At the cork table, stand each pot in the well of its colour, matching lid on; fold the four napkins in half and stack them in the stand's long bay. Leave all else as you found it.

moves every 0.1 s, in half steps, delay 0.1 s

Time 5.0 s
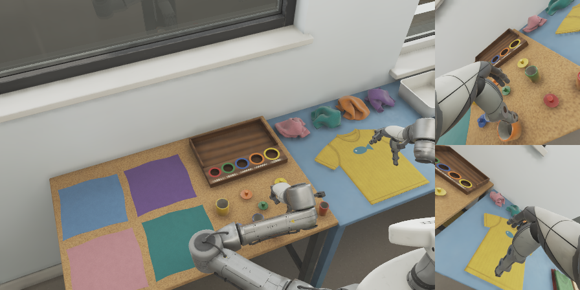C547 R655779507500600500463500593103t509490633i525612635m507613635r489613631e738774463 L558808468500600500537500407076t511495634i526403636m507403635r489456572e490775403

hold
hold
L486500494t501496500i500502500m500504500
L470500489i500503500m500505500
L447500479i500504500m500504500
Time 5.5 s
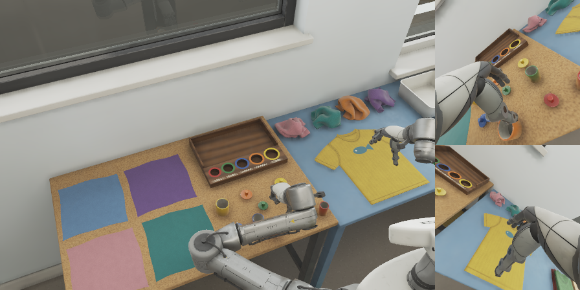C547 R655779507500600500463500593103t509490633i525612635m507613635r489613631e738774463 L557808467500600500537500407075t511495634i526403636m507403635r489456572e489775402

L429504474t500495501i500501500r500500499
L423510472t501488500i500504500m500505500r500500497
L429516474t500501500i500501500m501500500r500500499e462490423
L448518481t499504500m500499500r500500501
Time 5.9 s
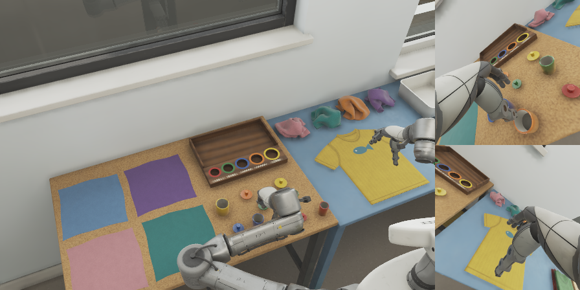C547 R655779507500600500463500593103t509490633i525612635m507613635r489613631e738774462 L543809463500600500537500407063t512487634i526407636m507408635r489456571e481774388

L466516487t499506500
L484510492
hold
hold
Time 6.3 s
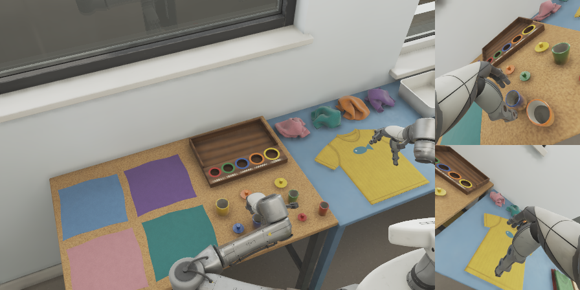C547 R655779507500600500463500593103t509490633i525612635m507613635r489613631e738774463 L535813460500600500537500407067t512491634i526407636m507408635r489456571e477773378

hold
hold
L500502498t500498500i500501500m500502500
L500508500t501496500i500504500m500504500
L500516500t501489500m500505500r500500499
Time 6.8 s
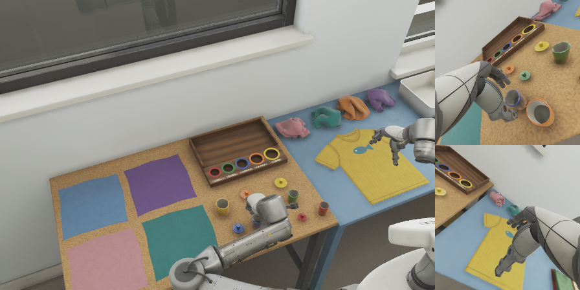C547 R655779507500600500463500593103t509490633i525612635m507613635r489613631e738774463 L535813460500600500537500407065t512490634i526408636m507409635r489456572e477773378

L502522498t500499500i500500499m500501500r500500499
L502524498502500500500t500499500i500501500m500501500r500501500
L500524498t499503500m500499500r500500501
L500518498
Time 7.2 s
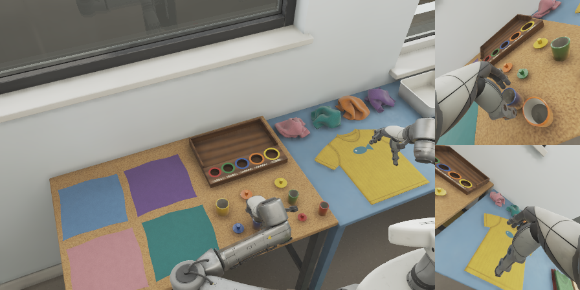C547 R655779507500600500463500593103t509490633i525612635m507613635r489613631e738774463 L535818460500600500537500407058t513486634i526411635m507412635r489457571e477777378

L502510498
L502506498
hold
hold
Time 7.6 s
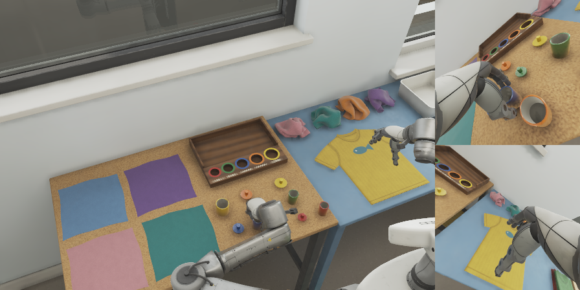C547 R655779507500600500463500593103t509490633i525612635m507613635r489613631e738774463 L536821460500600501537500407059t512486634i525412636m507411635r489457572e477779378

hold
Lt501497500i500503500m500504500
Lt501493500i500507500m500507500
Lt502490500i500509500m500510500
Lt502489500i500510500m500510500
Lt501497500i500506500m500505500
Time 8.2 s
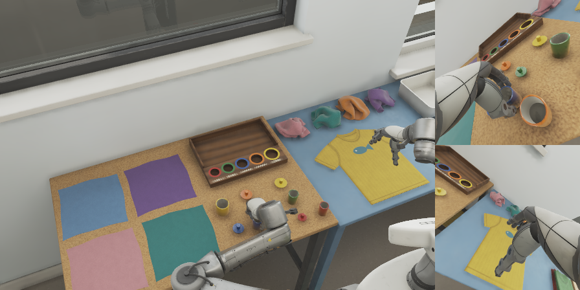C547 R655779507500600500463500593103t509490633i525612635m507613635r489613631e738774463 L536821460500600501537501407046t514480634i525418636m507418635r489457572e477779378

Lt500501500i500501500m500501500
Lt500494499i500503499m500503499r500500498
Lt501486497i499505498m500506498r500500497
Lt501483496i499508498m500508497r500500497
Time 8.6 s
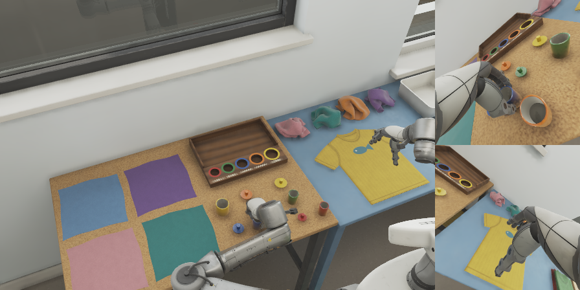C547 R655779507500600500463500593103t509490633i525612635m507613635r489613631e738774463 L536821460500600501537501407039t514477634i526423635m507422636r489456571e477779378

Lt501484496r500500497
Lt501484496i499509498m500510497r500500497
Lt500489498i499507499m500507498r500500497
Lt500489498r500500497
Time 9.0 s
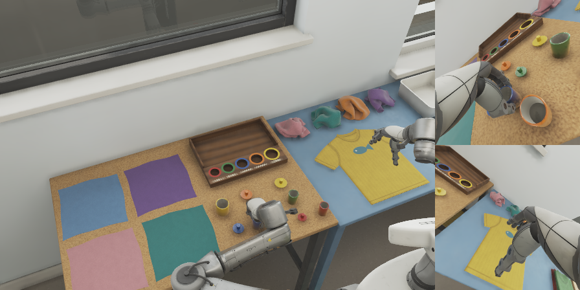C547 R655779507500600500463500593103t509490633i525612635m507613635r489613631e738774463 L536821460500600501537501407037t514476634i525424635m507422635r489456567e477779378

Lt500489498r500499497
Lt500488498i500506499r500499497
L500494498t500488498r500499497
L500486498t500488498
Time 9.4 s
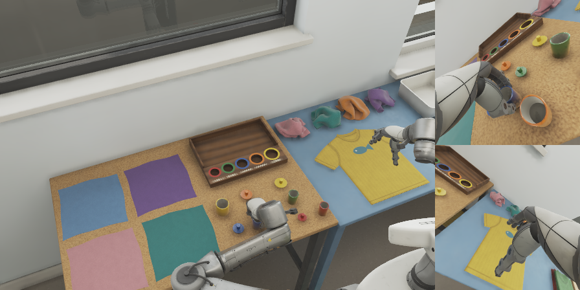C547 R655779507500600500463500593103t509490633i525612635m507613635r489613631e738774463 L536821460500600501537500407037t514477634i526424635m507422635r489455563e477779378

L500472498t501488498r500499498
L500460498t501488498
L500448500t501488498i499505499r500498499
L498440506498500500500t501488498
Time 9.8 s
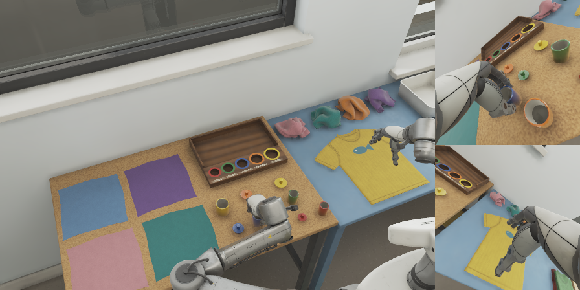C547 R655779507500600500463500593103t509490633i525612635m507613635r489613631e738774463 L536814460500600501537501407037t514477634i526424635m507422635r489454560e477776378

L496444520t501488498
L493460538t501488498e509470532
L489476558t501488498
L488488572t501487498i499506499
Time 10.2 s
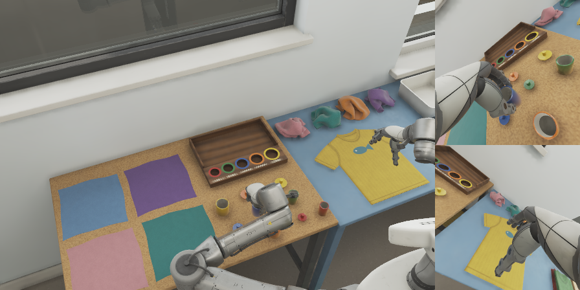C547 R655779507500600500463500593103t509490633i525612635m507613635r489613631e738774463 L534805467500600500537500407037t514477634i526424635m507422635r489453560e478769383

L488496578t501485497i499507499m500507498
L488498578t501483496m500508498
L486498580t501483496i499508498m499509498
L486498578t501483496
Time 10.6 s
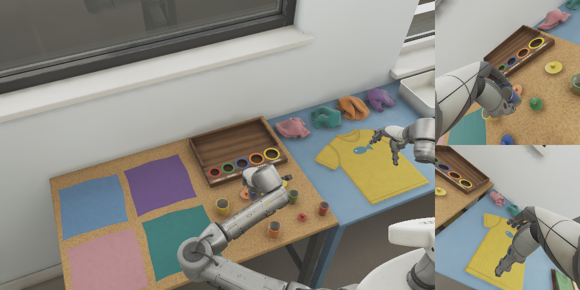C547 R655779507500600500463500593103t509490633i525612635m507613635r489613631e738774463 L532804484500600499537499407037t514476634i526424636m507422635r489453560e482769393

L486500578t501483496e529498547
L486500580t501483496
L488498580t501483496m500509497
L488498580t501483496
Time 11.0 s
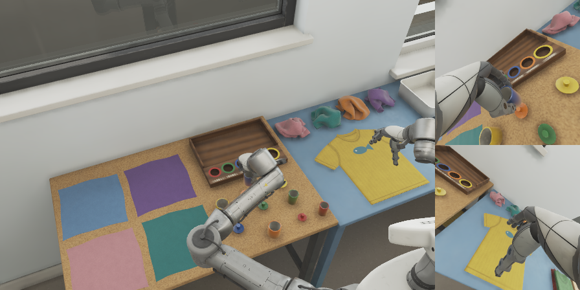C547 R655779507500600500463500593103t509490633i525612635m507613635r489613631e738774463 L529804502500600499537498407036t514476634i526424635m506422635r489453560e488768403

L486500580t501483496
L486500580t501483496
L488502576t501483496
L488506568t501483496
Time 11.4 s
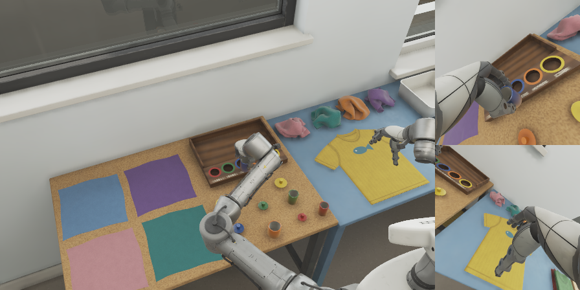C547 R655779507500600500463500593103t509490633i525612635m507613635r489613631e738774463 L526804522501600498537498407036t514476634i526424635m506422635r489453560e500767417

L489516554t501483496e541500537
L491526536t501483496
L495530522t501483496
L496524512t501483496
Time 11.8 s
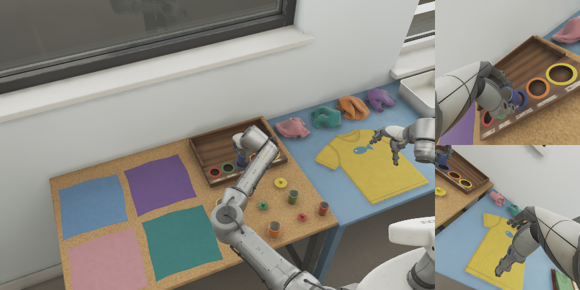C547 R655779507500600500463500593103t509490633i525612635m507613635r489613631e738774462 L524808531500600499537499407036t514476634i526424635m506422635r489453560e506767422

L496514504t501483496
Lt500486497i499507499m500508498
Lt500488498i499505499m500506498
Lt500488498
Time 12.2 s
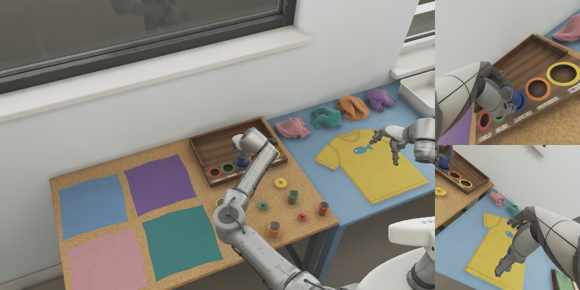C547 R655779507500600500463500593103t509490633i525612635m507613635r489613631e738774462 L524811533500600500537500407037t514476634i526424635m506422635r489453560e508769423

L500500498t500488498
L500502498t500488498
L500504498t500488497
L500506496t500488497
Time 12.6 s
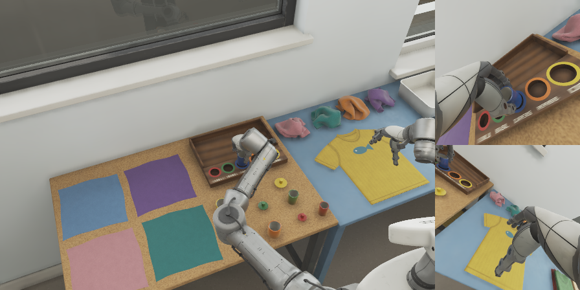C547 R655779507500600500463500593103t509490633i525612635m507613635r489613631e738774462 L524812533500600500537500407037t514477634i526424635m506422635r489453560e508770423

L498508496t500488497
L498508498t500488498
L500508498t500488498
L500508498t500488498
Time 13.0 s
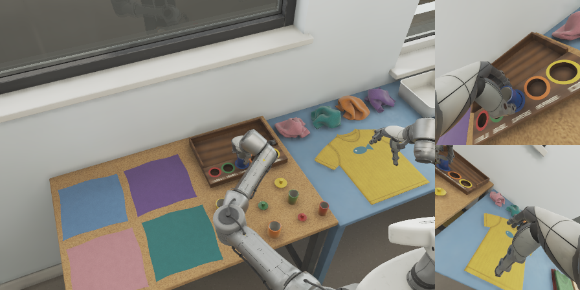C547 R655779507500600500463500593103t509490633i525612635m507613635r489613631e738774462 L524814533500600500537500407037t514477634i526424635m506422635r489453560e508771423

L498508496t500488498
L498510496t500488498
L500510498t500488498
L500510498t500488498
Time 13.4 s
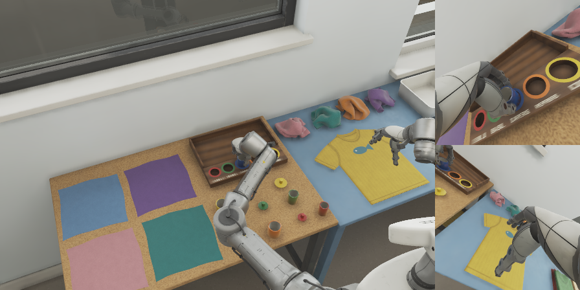C547 R655779507500600500463500593103t509490633i525612635m507613635r489613631e738774462 L524816533500600500537500407037t514477634i526424635m506423635r489453560e508772423

L500508496t500488498
L500508496t500488498
L498508498t500488498
L498508498t500487497
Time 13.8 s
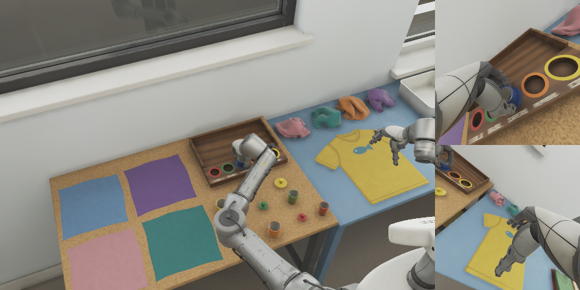C547 R655779507500600500463500593103t509490633i525612635m507613635r489613631e738774462 L524819533500600500537500407037t514477634i526425635m506423635r489453560e508774423

L500508498t500485497i499505499m500506498
L500498498t500483496i499507499m500507498
Lt500483497
Lt500483496
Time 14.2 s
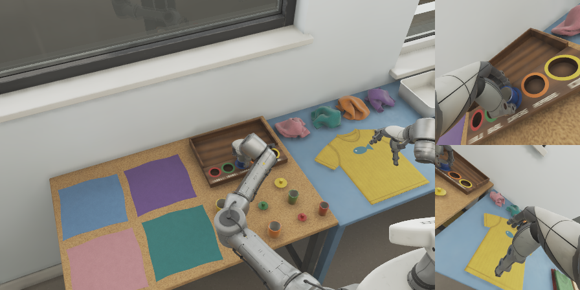C547 R655779507500600500463500593103t509490633i525612635m507613635r489613631e738774462 L524819533500600500537500407037t514477634i525425635m506423635r489453560e509774423

Lt500483496m500508498
Lt500483496
Lt500483496
Lt500490498i500504499m500505499
Lt500498500i500501500m500501500
Lt500501500i500499500m500499500
hold
Lt500501500i500499500m500499500
Li500499500m500499500
Lt499504500i500496500m500496500
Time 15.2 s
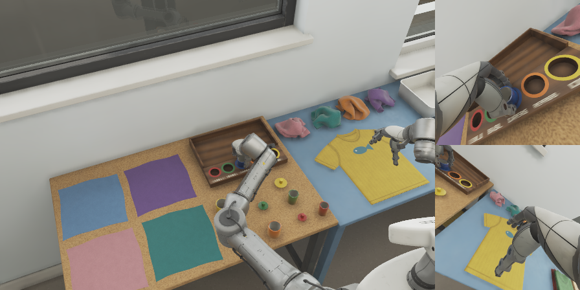C547 R655779507500600500463500593103t509490633i525612635m507613635r489613631e738774462 L524819533500600500537500407041t514479634i526423636m507421635r489453560e509774423

Lt499507500i500491500m500492500r500502504
Lt499508500i500490500m500492500r500501505
Lt499505500r500501506
Lr500501506
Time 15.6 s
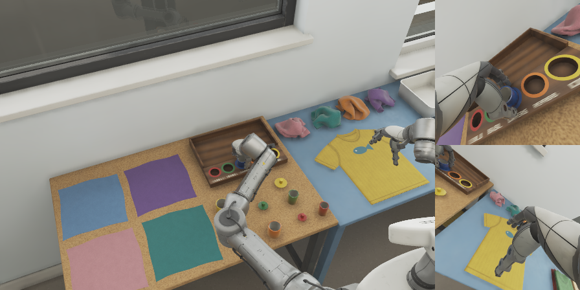C547 R655779507500600500463500593103t509490633i525612635m507613635r489613631e738774462 L524819533500600500537500407057t513486634i526413636m507413635r489454564e509774423

Lm500499500r500501505
Lr500502504
hold
hold
hold
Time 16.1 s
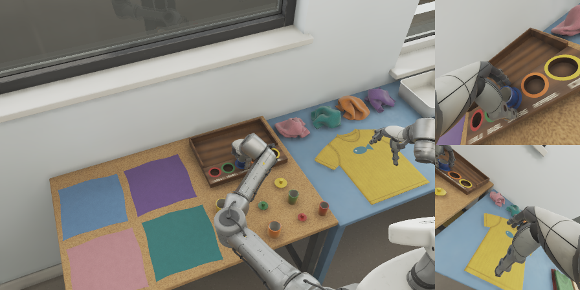C547 R655779507500600500463500593103t509490633i525612635m507613635r489613631e738774462 L524819533500600500537500407060t512488634i526412636m507411635r489457571e509774423

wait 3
L498490496t500502500i500497500m500497500
L498480496t499505500i500494500m500494500
L500466496m500495500
L500456496
L502448488
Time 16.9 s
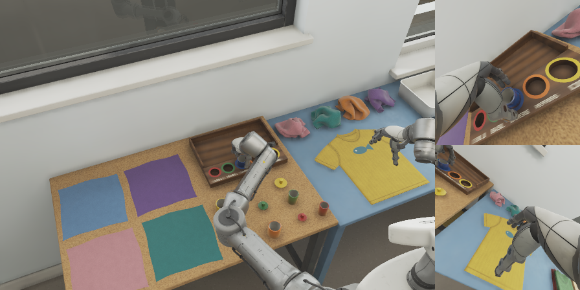C547 R655779507500600500463500593103t509490633i525612635m507613635r489613631e738774462 L524815533500600500537500407068t512491634i526407636m507406635r489457571e508772423

L505446478502502500500
L513460456
L517480438
L520494425e461502465
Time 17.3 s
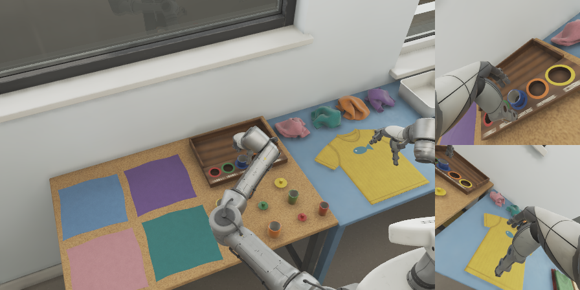C547 R655779507500600500463500593103t509490633i525612635m507613635r489613631e738774462 L526805528500600501536501407070t512492634i526406636m507406635r489457571e504768420

L524500419
L526502415
L524500415
L524502417
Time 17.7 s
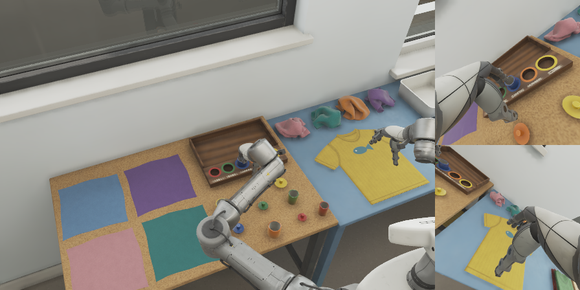C547 R655779507500600499463500593103t509490633i525612635m507613635r489613631e738774462 L531804512500600502537502407070t512492634i526406636m507406635r489457571e495770410

L526504417e475504467
L526502417e477498469
L524502417
L524500417
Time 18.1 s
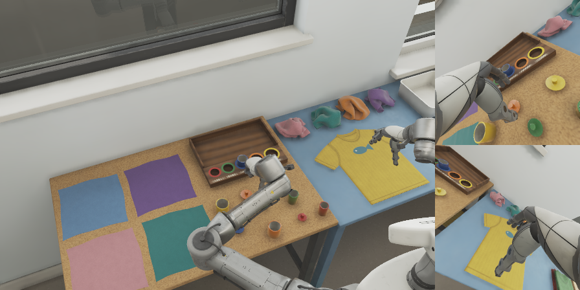C547 R655779507500600500463500593103t509490633i525612635m507613635r489613631e738774462 L536805494500600502537502407070t512492634i526406636m507406635r489457571e488771402

L526502417
L526502417
L526502417
L526502417
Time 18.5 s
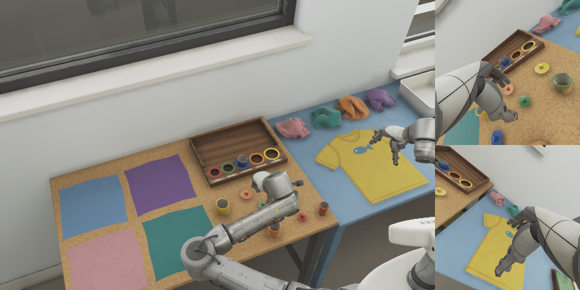C547 R655779507500600500463500593103t509490633i525612635m507613635r489613631e738774462 L542805476500600502537502407070t512492634i526406636m507406635r489457571e484773394

L524502419e489500478
L518504436
L515508454e506538494
L517508470498502500500e542632511
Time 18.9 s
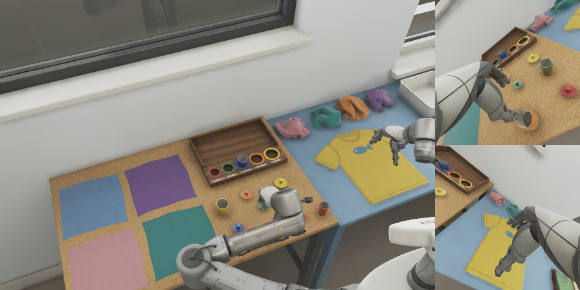C547 R655779507500600500463500593103t509490633i525612635m507613635r489613631e738774462 L547805460500600502536502407070t512492634i526406636m507406635r489457571e481773389

L509506476498500500500e580690516
L500508482e564632508
L498506490498498500500e528546503
hold
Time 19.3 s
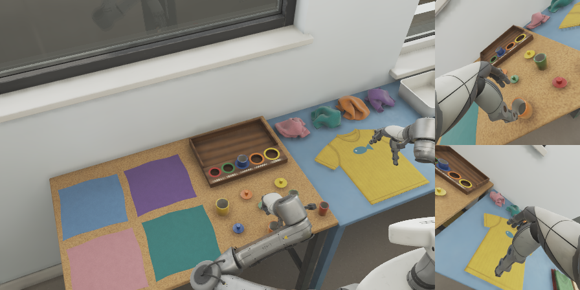C547 R655779507500600499463500593103t509490633i525612635m507613635r489613631e738774463 L548807455501600501536501407070t512492634i526406636m507406635r489457571e492801390

hold
hold
L500498498
Lt500498500m500501500
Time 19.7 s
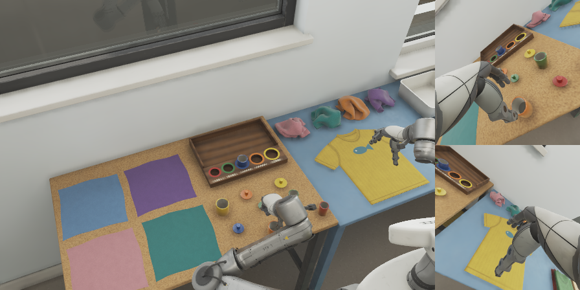C547 R655779507500600500463500593103t509490633i525612635m507613635r489613631e738774463 L548807455500600500537500407070t512492634i526406636m507406635r489457571e493802391

L500500498t500499500m500501500
L500506496t500494500i500502500m500502500
L502512494t500499500i499500500m500501500e508516494
L502516494t500499500i500503500m500502500e512524494
L502524492t500495500i500503500m500504500e512526488
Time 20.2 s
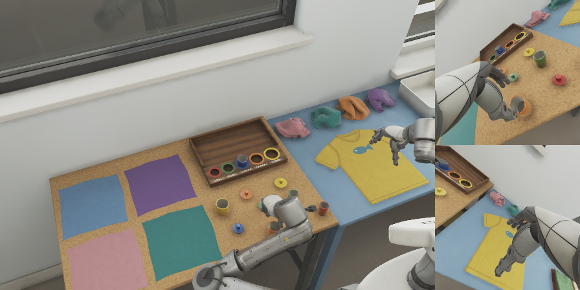C547 R655779507500600500463500593103t509490633i525612635m507613635r489613631e738774463 L549809455500600500537500407066t512489634i525407636m507407635r489457571e493804390

L502530490498500500500t500500499i501500500m500501500e514534484
L504530488t500501500i500501500e518538484
L504530488m500499500e514534482
L504528490
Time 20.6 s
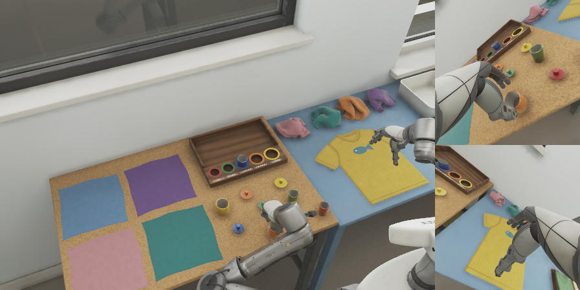C547 R655779507500600500463500593103t509490633i525612635m507613635r489613631e738774463 L549816453500600500537499407063t512489634i526409636m507409635r489457571e496811387

L502522492
L502516494
L500510494
L500506496
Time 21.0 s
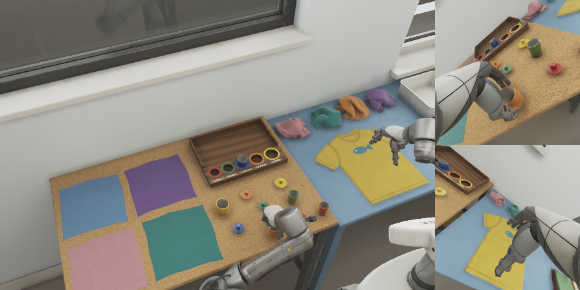C547 R655779507500600500463500593103t509490633i525612635m507613635r489613631e738774463 L550820452500600500537500407064t512489634i526409636m507409635r489457571e497815384

hold
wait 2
Lt500497500i500502500m500503500
Lt501494500i500506500m500506500
L500498498t501491500i500509500m500509500
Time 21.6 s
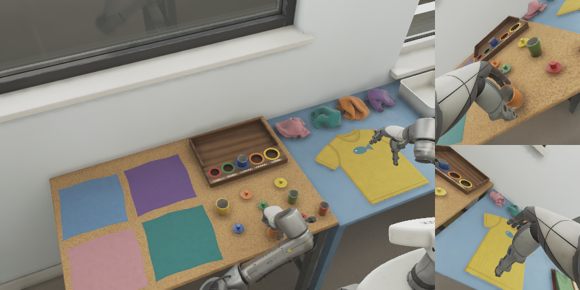C547 R655779507500600500463500593103t509490633i525612635m507613635r489613631e738774463 L550821451500600500537499407061t512488634i526411636m507411635r489457571e497815383

Lt502490500i500510500m500510500
Lt500498500i500501500m500503500
Lt500495499i500503499m500502499r500500499
Lt500489498i499505499m500504499r500500497
Lt501483497i499509499m500508498
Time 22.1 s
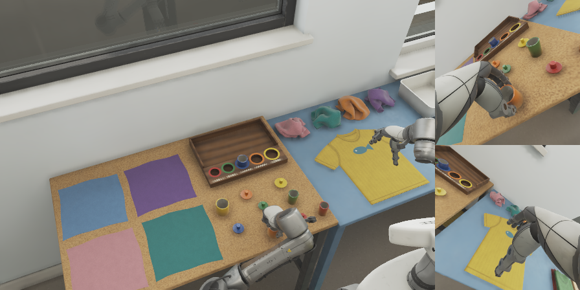C547 R655779507500600500463500593103t509490633i525612635m507613635r489613631e738774463 L550821452500600500537499407045t514480634i526419635m507419635r489457571e497815383

Lt501485497i499509499r500500497
Lt501484497i499510498m500509498r500500497
Lt501484497r500500497
Lt501484497r500500497
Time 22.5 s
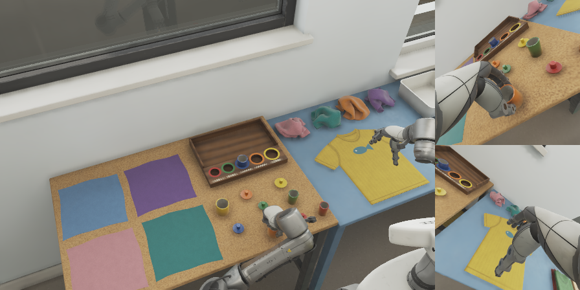C547 R655779507500600500463500593103t509490633i525612635m507613635r489613631e738774463 L550821452500600500537499407041t514478634i526420635m507421635r489457567e497815383

Lt501483497r500499497
L500496500t501483497r500499497
L498490506t501483497e492484508
L496482514t501483497r500499498e484466516
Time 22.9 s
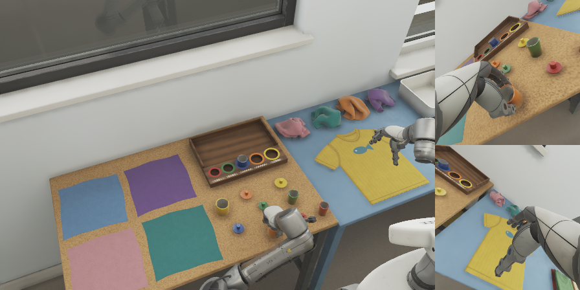C547 R655779507500600500463500593103t509490633i525612635m507613635r489613631e738774463 L550821452500600500537499407041t514478634i526421635m507421635r489456563e497815383

L497474524t501483497e481452526
L495464534500498500500t501483496r500499499e477438535
L493454544t501483496m500507498r500498499e473418541
L491450552t501483496e475408541
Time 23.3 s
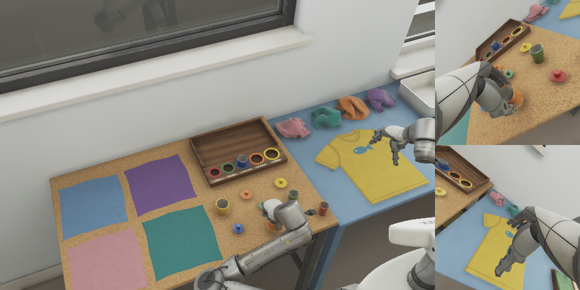C547 R655779507500600500463500593103t509490633i525612635m507613635r489613631e738774463 L549816457500600499537499407041t514478634i526421635m507421635r489455561e493805389

L491456562502500500500t500483497e479410537
L490468570t500483497e497438536
L488482576t500483497e513472536
L490494582t500483497i499508499e519486536
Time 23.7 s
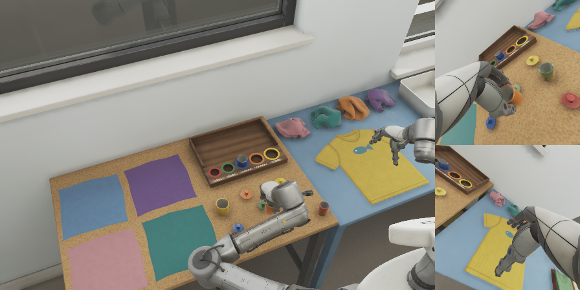C547 R655779507500600500463500593103t509490633i525612635m507613635r489613631e738774463 L547807471499600499538499407041t514478634i526421635m507421635r489453560e490787398

L488498584t500483496e523490537
L488498582t500483496
L488498582t500483496
L488498582t500484496i499509498m500508498
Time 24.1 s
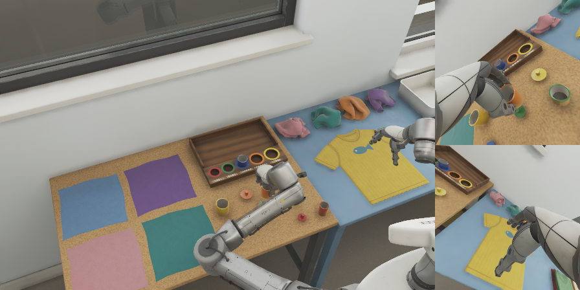C547 R655779507500600500463500593103t509490633i525612635m507613635r489613631e738774463 L545806489500600499537499407041t514478634i526421635m507421635r489453560e495784406

L490498582t500484497
L488500582t500484497
L488498582t500483497
L488498582t500483497
